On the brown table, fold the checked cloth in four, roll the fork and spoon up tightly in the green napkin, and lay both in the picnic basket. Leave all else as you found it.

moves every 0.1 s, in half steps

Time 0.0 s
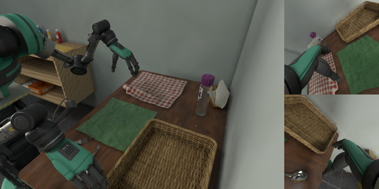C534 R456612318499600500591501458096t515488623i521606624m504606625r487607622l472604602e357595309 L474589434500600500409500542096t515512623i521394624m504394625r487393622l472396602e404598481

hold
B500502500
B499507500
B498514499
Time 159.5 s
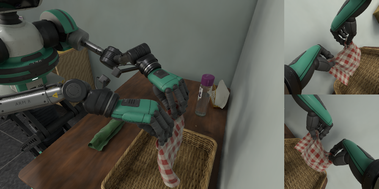C534 R506581325544589485589455498000t516545623i520559627m505560624r488551620l472556610e380555318 L519580346535588468456545577000t517457623i522444627m504441624r487449622l472447609e459578452

hold
hold
hold
hold
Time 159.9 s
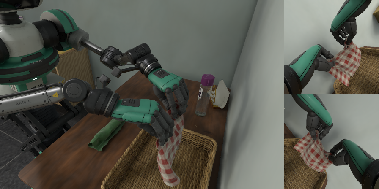C534 R507580325544589485589455498000t516545623i520559627m505560624r488551620l472556610e380555318 L519580346535588468455545577000t517457623i522444627m504441624r487449622l472447609e459578452

hold
hold
hold
hold
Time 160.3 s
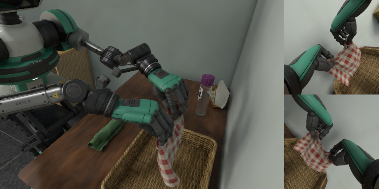C534 R507580325544589485589455498000t516545623i520559627m505560624r488551620l472556610e380555318 L519580346535588468455545577000t517457623i522444627m504441624r487449622l472447609e459578452

R515512494499500498500 L515512494499500498500
R534528487498498497500 L533528488498498497500
R553546479497498495500 L552544482498498497500
R562552476496498493500 L561552477497498495500
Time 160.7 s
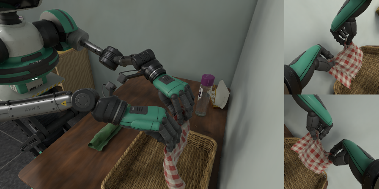C534 R513586323546587485588453499000t516545623i520559627m505560624r488551620l472556610e385557321 L525585344536587468456547577000t517457623i522444627m504441624r487449622l472447609e458577450

R562558476 L561558477496498493500
R554560478497498495500 L553562479
R540562485497500495500 L538566486497498495500
R522566490497500495500 L522568490
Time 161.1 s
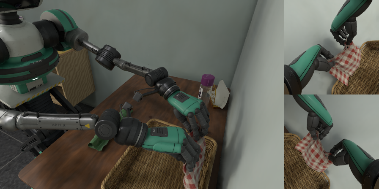C534 R524598318549586484587451501000t516545623i520559627m505560624r488551620l472556610e396561332 L536598340539586466456550575000t517457623i522444627m504441624r487449622l472447609e456572441

R507568496 L505570497
R497566502500500500500 L495566503500500500500
R481564511502500503500 L482566513502500503500
R469560518501500506500 L470560519504500507500
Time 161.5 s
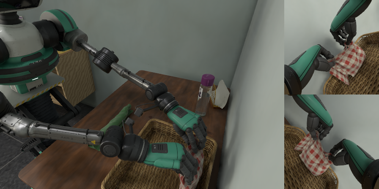C534 R523612319549586484587451502000t516545623i520559627m505560624r488551620l472556610e397567335 L535612340539586467456549575000t517457623i522444627m504441624r487449622l472447609e453576440

R459554521505500509500e466528473 L459556525505500509500
R454550524507500512500e464524472 L453550527507500512500
R449548527508500514500e461522472 L450548529508500514500
R445548529509500516500 L449546531511500515500
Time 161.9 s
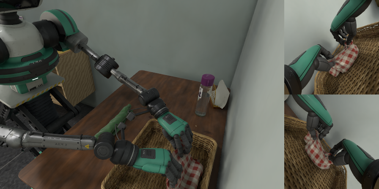C534 R514624324542590488591458500000t516545623i520559627m505560624r488551620l472556610e389573330 L526623346532590471452542577000t517457623i522444627m504441624r487449622l472447609e451587448

R447544528509500516500 L450546529509500516500
R450542526509500516500 L453542527508500514500
R455538523508500514500 L457538526508500514500
R462534522506500510500 L461534524507500512500
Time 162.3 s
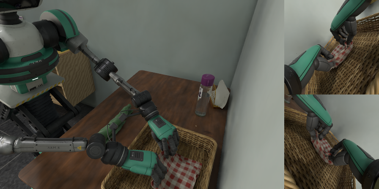C534 R503633330532594493594467497000t516545623i520559627m505560624r488551620l472556610e383577326 L515632352523594476448533579000t517457623i522444627m504441624r487449622l472447609e449594455

R469528518503500510500 L469528518505500509500
R476522514502500508500 L477522513504500507500
L488510507
R494504501501500502500
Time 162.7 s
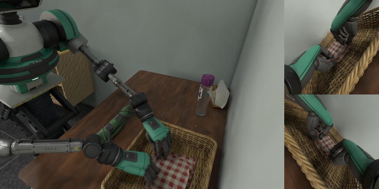C534 R498637333528596495596472497000t516545623i520559627m505560624r488551620l472556610e380579325 L510637354518596479447528580000t517457623i522444627m504441624r487449622l472447609e447597458

hold
hold
hold
Rt503520490i500483493m500498499r500504501l500503500 Lt502478489i497517493m500502499r500495500l499495501
Rt500498498i501498497m499504500r500513502l500509500 Lt500500498i499498499m500495501r500489500l499489501
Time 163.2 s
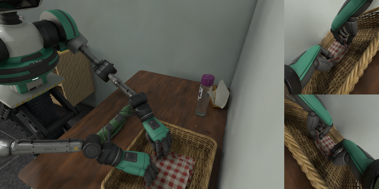C534 R498638333528596495596472496000t516545623i520559627m505560624r488552620l472556610e380579325 L510637354518596479447528580000t516457623i521443627m504441624r487448622l472446609e447597458

Rt499482501i501510499m499509501r500517501l500510500 Lt499516501i500490498m500490501r501486500l500486500
Rt499478502i500511499m500509501r500513500 Lt500520501i501487498m500491501r501491499
Rt499481502i500511500r500507500l500508500 Lt499518502r500492500l501492500
R501498502t500493501i500504500m500502500 Lt500507500i500495500
